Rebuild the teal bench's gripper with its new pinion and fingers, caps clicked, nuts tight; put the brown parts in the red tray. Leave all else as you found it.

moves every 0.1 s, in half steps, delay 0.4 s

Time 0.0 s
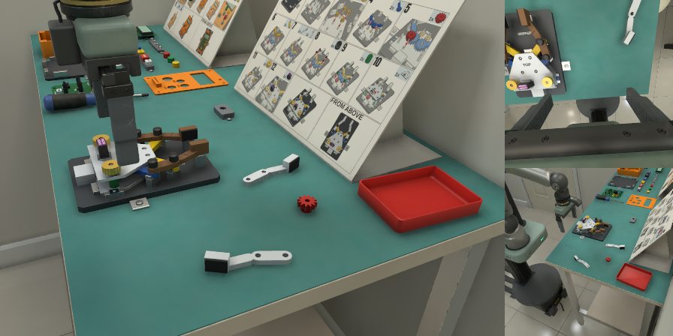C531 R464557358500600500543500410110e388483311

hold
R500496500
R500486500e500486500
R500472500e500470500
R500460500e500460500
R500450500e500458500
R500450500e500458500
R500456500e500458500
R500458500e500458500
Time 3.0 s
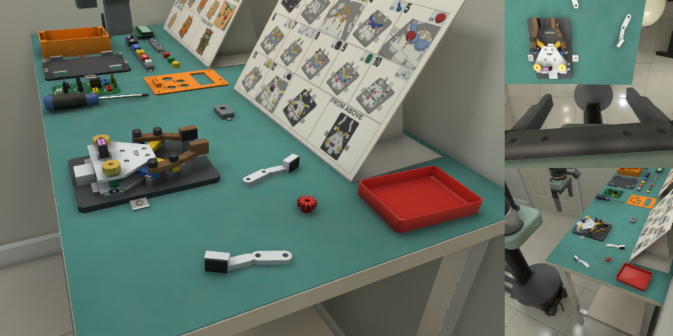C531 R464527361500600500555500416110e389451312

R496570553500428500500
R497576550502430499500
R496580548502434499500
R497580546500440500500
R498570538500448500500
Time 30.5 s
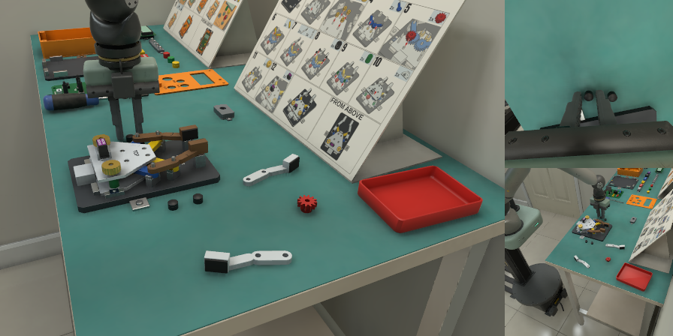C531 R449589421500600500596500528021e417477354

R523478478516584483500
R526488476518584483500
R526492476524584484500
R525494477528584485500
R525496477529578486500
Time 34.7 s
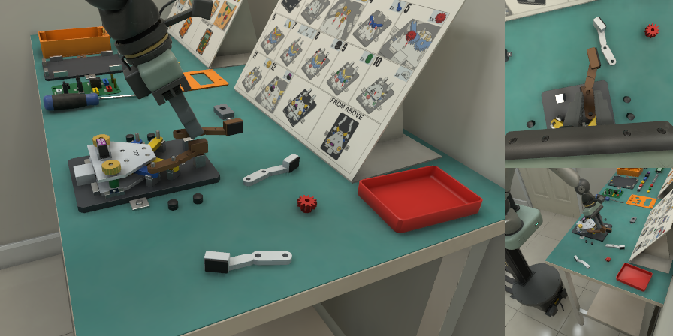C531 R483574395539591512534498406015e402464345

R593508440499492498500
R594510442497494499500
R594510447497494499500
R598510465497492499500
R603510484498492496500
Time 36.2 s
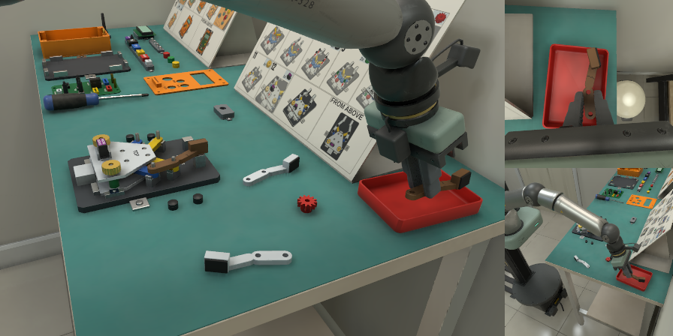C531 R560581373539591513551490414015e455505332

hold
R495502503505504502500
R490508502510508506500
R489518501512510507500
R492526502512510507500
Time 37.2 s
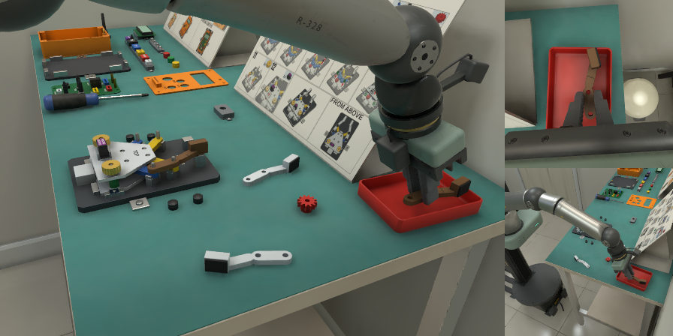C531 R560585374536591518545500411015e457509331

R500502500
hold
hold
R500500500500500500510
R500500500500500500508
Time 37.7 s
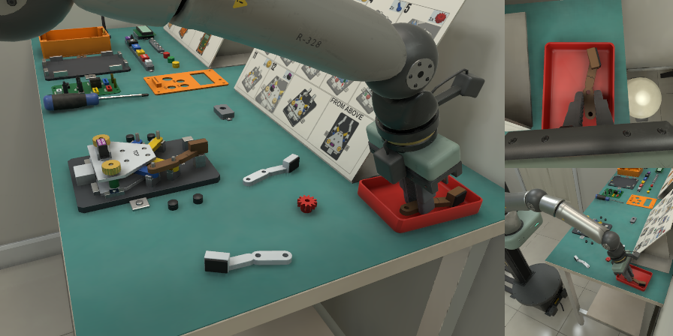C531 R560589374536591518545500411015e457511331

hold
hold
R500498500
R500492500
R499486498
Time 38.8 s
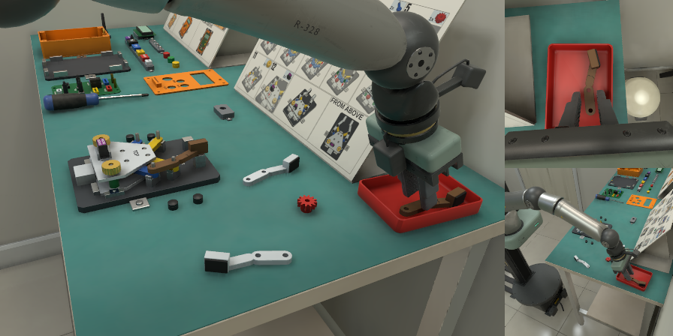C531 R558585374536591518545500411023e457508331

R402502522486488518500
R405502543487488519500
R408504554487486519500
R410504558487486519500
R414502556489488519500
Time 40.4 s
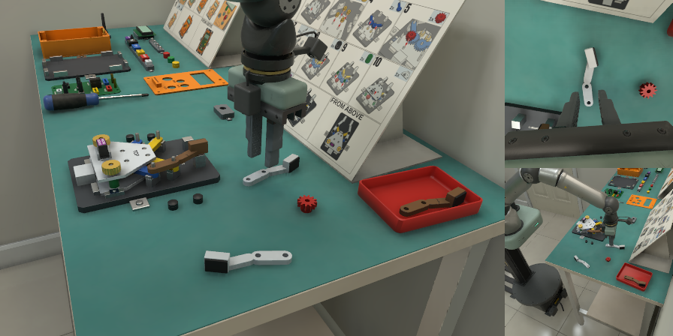C531 R505583393500600500567500426027e439488343

R497526499
R500516500
R500508500
hold
hold
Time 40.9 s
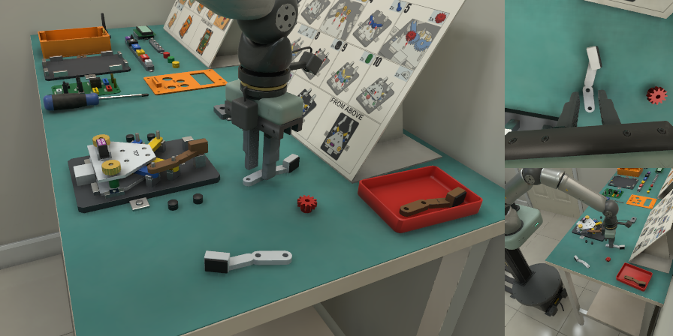C531 R504589393500600500568500427027e440490344

R500498500500500500473
hold
hold
hold
hold
hold
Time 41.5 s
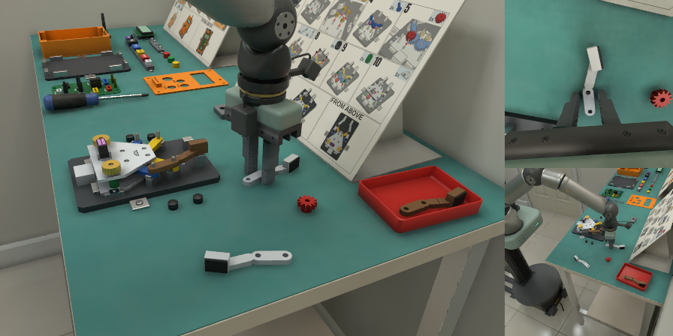C531 R504591393500600500568500427027e440491344

R500492500
R500484500
R500468500
R500456500
R496450502500502500500
R487452506500506500500
R466462516498514501500
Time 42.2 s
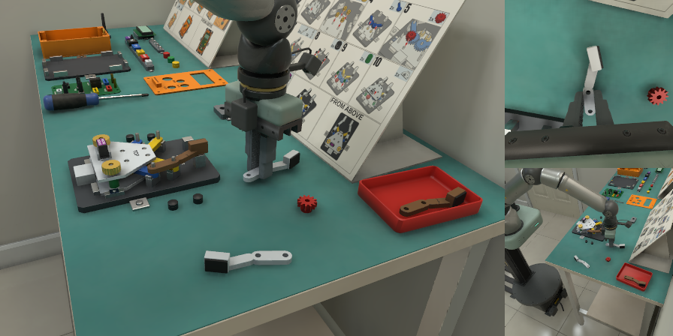C531 R504588393500600500568500427015e440490344

R441470530498522501500
R417480544500530500500
R401486549500536500500
R400490550500538500500
R408490548500536500500
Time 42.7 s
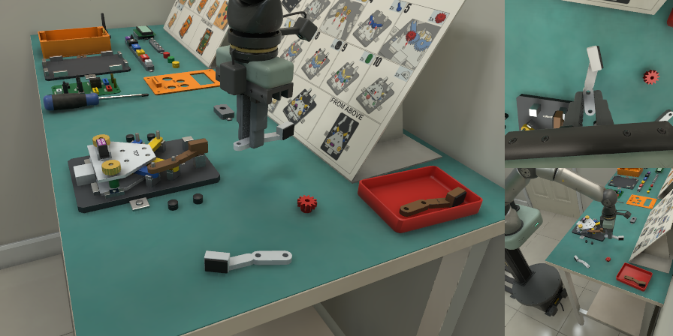C531 R499576395500600500562500422015e435484343

R430492535500526500500
R456496523501516502500
R480498509501508502500
R495500503
hold
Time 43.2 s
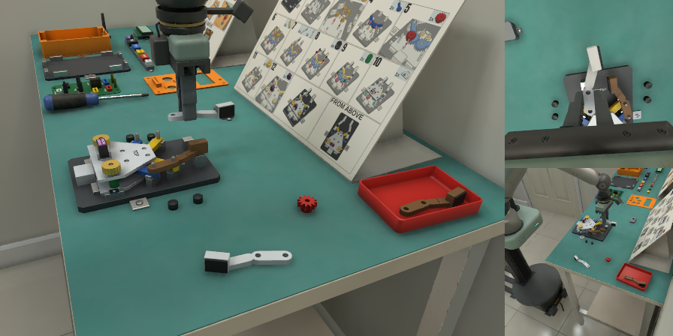C531 R474573409500600500534500406015e420475348

hold
R493504499
R485510496
R474516492
R468520489
R469520490
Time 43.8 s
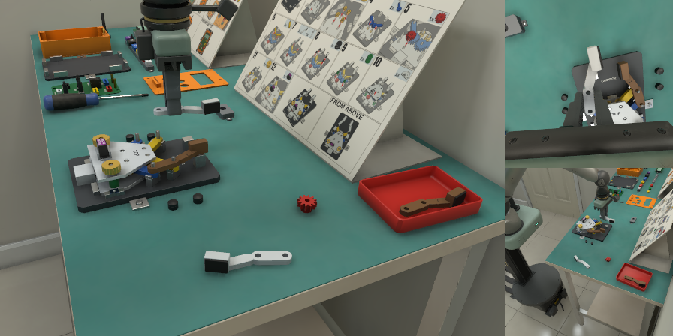C531 R470572411500600500529500404015e417474350

R474520492
R485518496498498501500
R493514499
R497512499500500500500
R499508498
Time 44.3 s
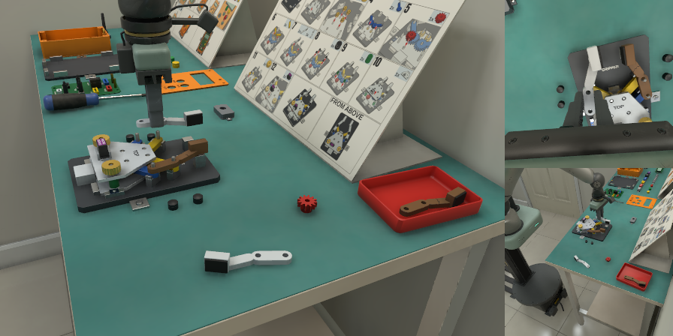C531 R463577409500600500529500404015e414471349

R502504499
hold
hold
hold
R500504500
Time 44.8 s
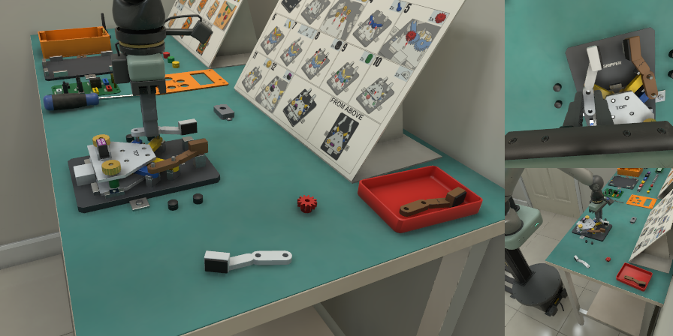C531 R461581408500600500530500405015e414472349

R500510500
R500512500
R500510500500500500510
R500506500499500498508
hold
hold
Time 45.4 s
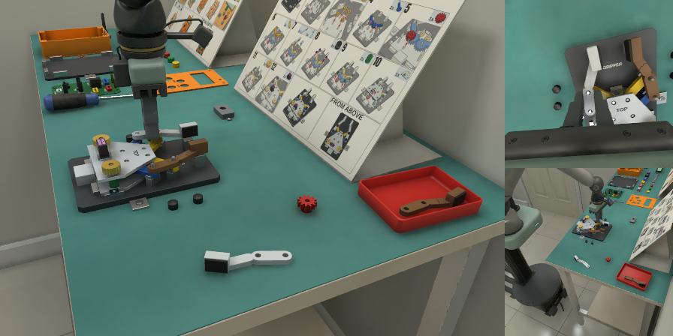C531 R461582408500600500530500405015e414472350

hold
R500494500
R500488500
R501478497502498499500
R504472494503496496500
R510474480506492490500
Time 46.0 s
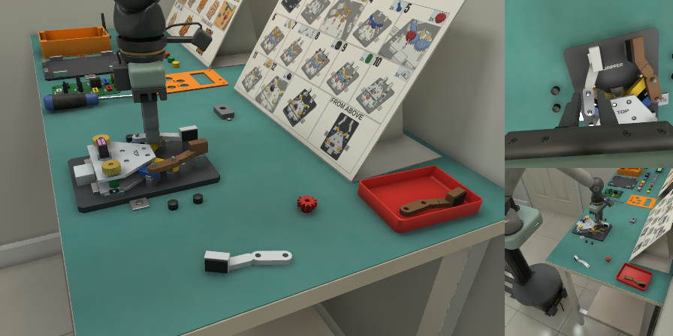C531 R461583408500600499530499405023e414473351

R519480465512486483500
R524486449515480475500
R530492442515476471500
R532496441514476469500
R529496444512480470500
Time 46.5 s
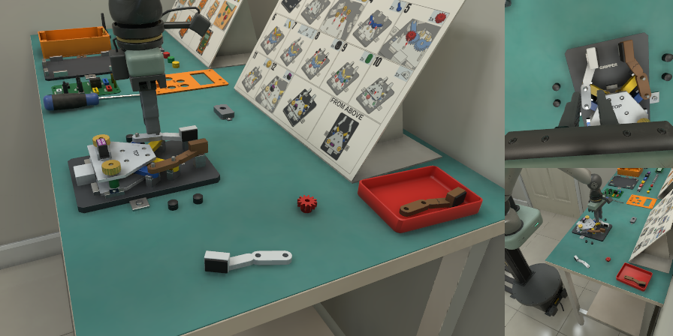C531 R462578407503600501532500405023e412469347

R521496459509484476500
R514498473506490484500
R507500488503496492500
hold
hold
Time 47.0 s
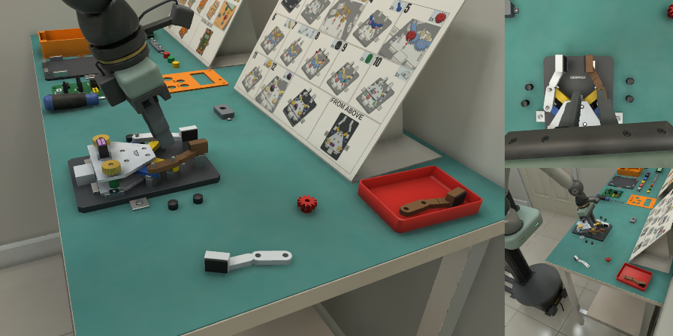C531 R470575391528594519552502415023e405460333

hold
R500508500
R500518500
R500528500
R498530501
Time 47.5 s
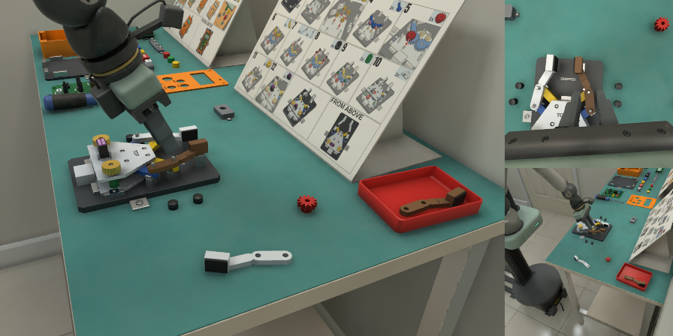C531 R472575387534591523556500417023e403458331

R500524500
R500516500
R500508500
hold
hold
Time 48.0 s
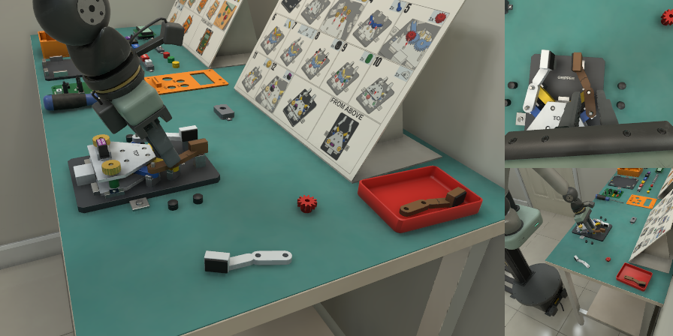C531 R471581388534591523556500417023e406460334

R500500500500498500477
hold
hold
hold
hold
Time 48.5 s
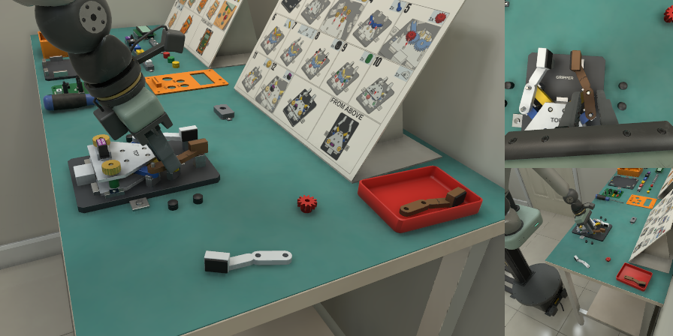C531 R472582388534591523556500417022e407461335

hold
R500496500
R500492500
R499482498
R504476498501502502500
R519474493
R537476485503504501500
R565482474504506500500
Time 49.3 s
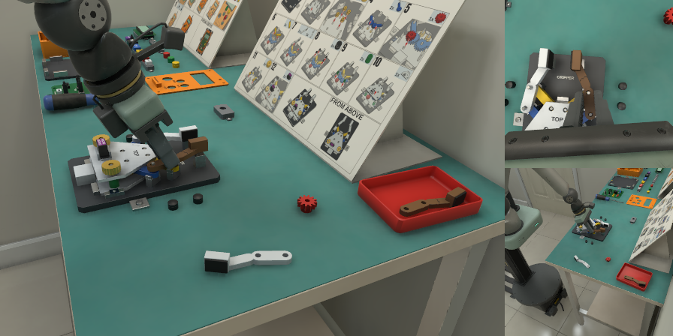C531 R472581388534591523557500418015e406461334

R587492463503508501500
R600500459504510503500
R602502458505510502500
R604504458507510501500
R604508458505512502500
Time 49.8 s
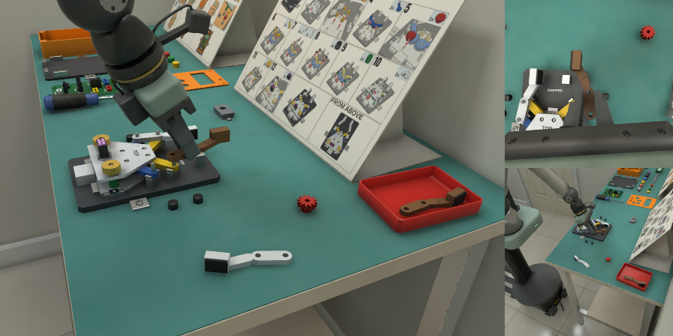C531 R482575383534591523553502415015e409460329

R605508459505512502500
R604510466504510500500
R601510485504510500500
R599510508505510502500
R599510531505510502500
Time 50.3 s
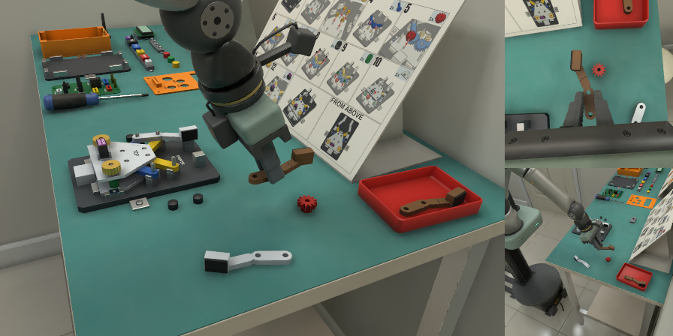C531 R511577371534591524544507411015e426467322

R599510546504512500500
R595510555504510500500
R587508552504510500500
R564506538504508500500
R539504526
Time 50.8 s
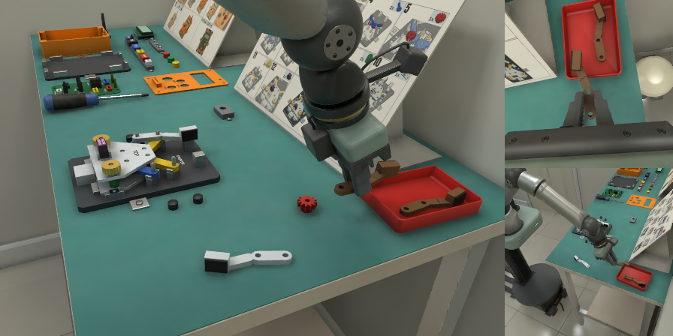C531 R539579372534591525535512407015e444483322

R519500513502502499500
hold
hold
hold
R500506500
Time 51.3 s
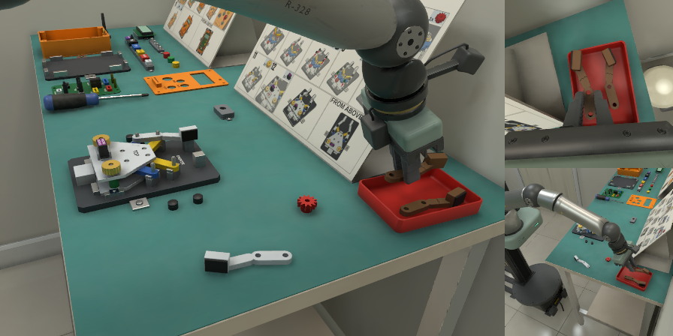C531 R556581382535590525529515405015e455505331

R500512500503498501500
R501520502505498502500
R503526501507498501500
R501526502
R500520500503498501500
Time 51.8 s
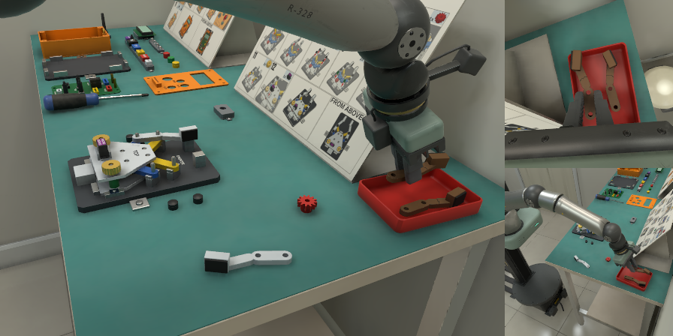C531 R557582382535590526529516405015e456507332

R500510500
R500506500
hold
hold
hold
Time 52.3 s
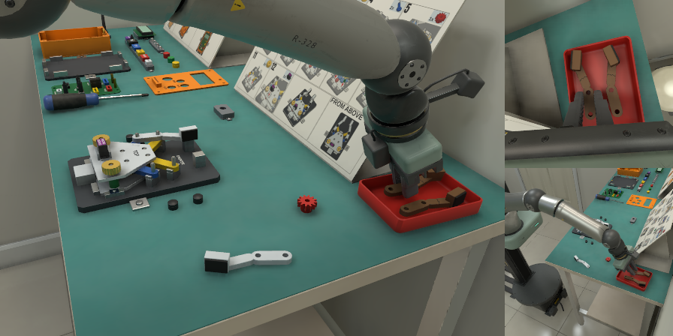C531 R557588382533589530530520407015e458510330

R500500500500500500510
R500500500500500500508
hold
hold
hold
R500492500
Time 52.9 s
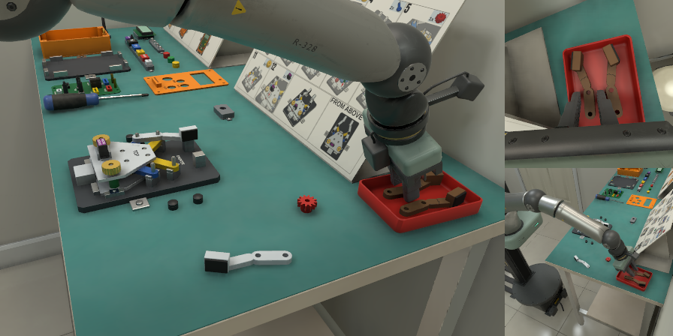C531 R557588383533589530530520407025e458510330

R499484498
R494474496496492497500
R487470491491480495504
R473474480481458492500
R461488470471438490500
R451496466468424489500
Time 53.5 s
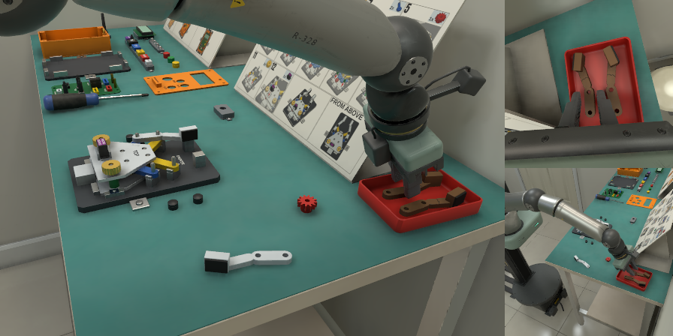C531 R557586382533589530531520407023e457509330

R447502463466418489500
R446502461466414489500
R444502462467414491500
R445502459470412492500
R444502462472412493500
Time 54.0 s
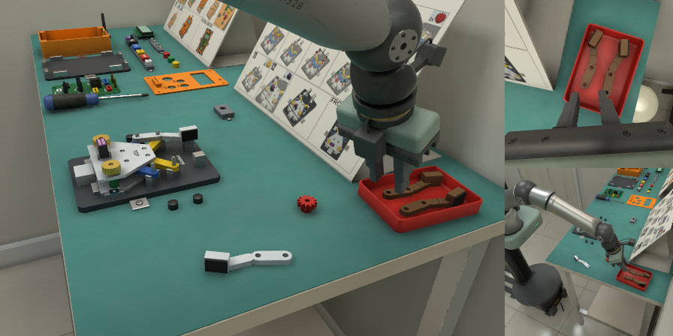C531 R548582377528592526569499428027e454499324

R444502462474412497500
R445502464475410499500
R447504463478410500500
R446502461478410501500
R444502462481410502500e493488457
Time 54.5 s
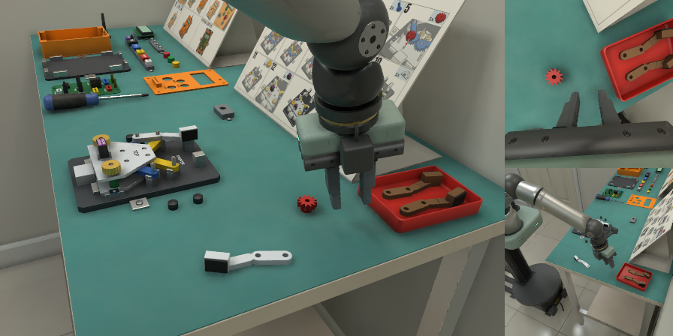C531 R531582365518597516597480514027e450489315

R445502464483410506500
R447502463486412507500
R452502468488418508500
R464502475492438506500
R477502484495460504500
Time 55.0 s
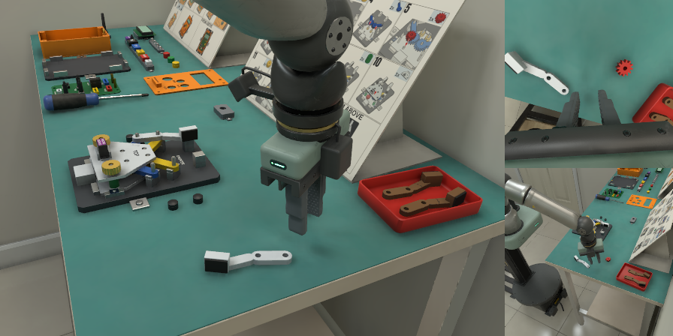C531 R516583355507600507550491586027e447484304

R488500493497482504500
hold
R500500500500500500500
hold
R502502499
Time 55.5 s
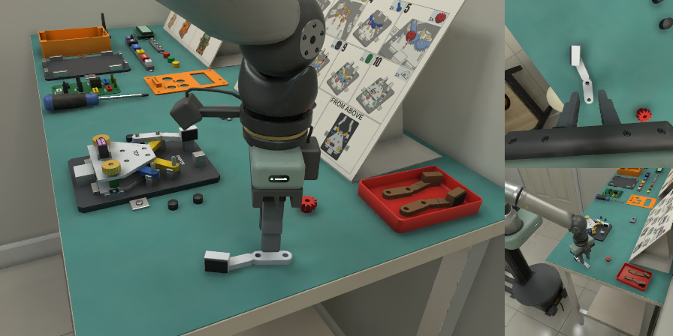C531 R506583348500600500495500600027e445482296

R500508500
R500518500500502500500
R500528500
R501534502
R498526501
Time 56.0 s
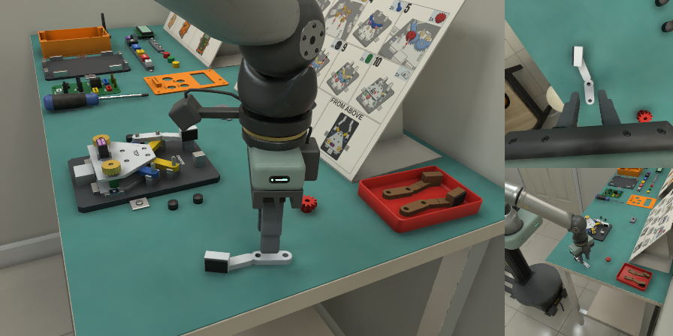C531 R506584348500600500494500600027e445482296

R498516501
hold
hold
R500500500500500500473
hold
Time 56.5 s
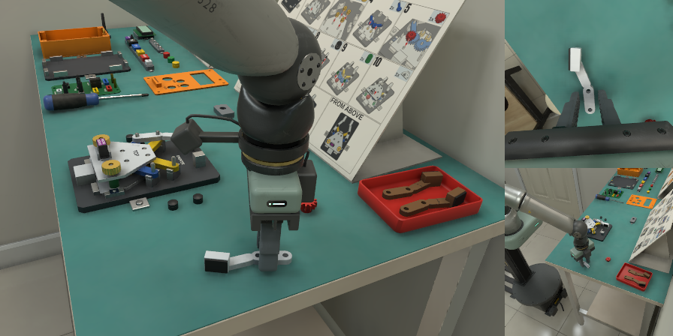C531 R506590348500600500495500600027e447485297

hold
hold
hold
hold
R500492500
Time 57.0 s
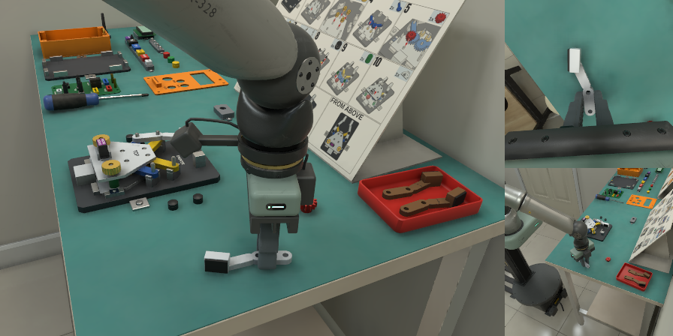C531 R506591348500600500495500600015e448485297

R500484500500502500500
R499472503500504500500
R498464505500510500500
R490464516500528500500
R481472529500548500500
R475478541500566500500
R471484547500578500500
R468486550498584501500
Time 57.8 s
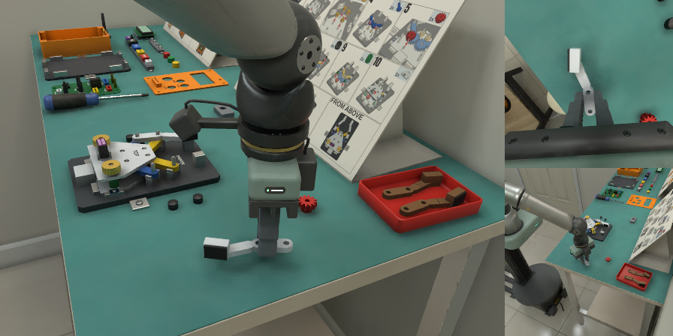C531 R506585348500600500499500600015e446482297

R468486550498584501500
R470486549500584500500
R468486550500584500500
R468486550500586500500
R468488550500586500500
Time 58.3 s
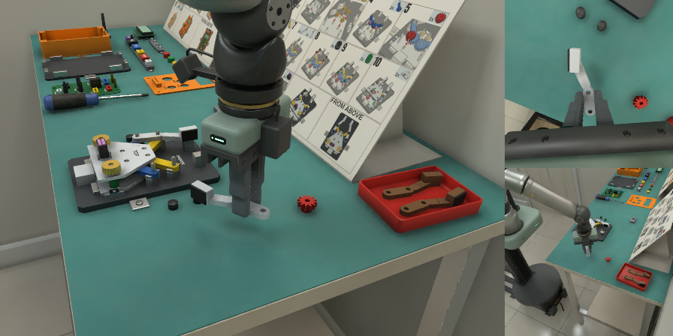C531 R499580360500600500559500581015e440476308

R468490550500584500500
R468490550500584500500
R469492548500584500500
R469492548502584499500
R470492549502582499500
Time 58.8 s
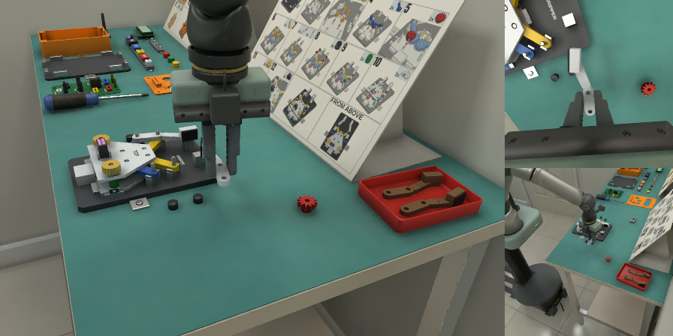C531 R490576373500600499599500513015e432472321

R472492544500576500500
R480494534500558500500
R488496521501536502500
R494498510501518502500
hold
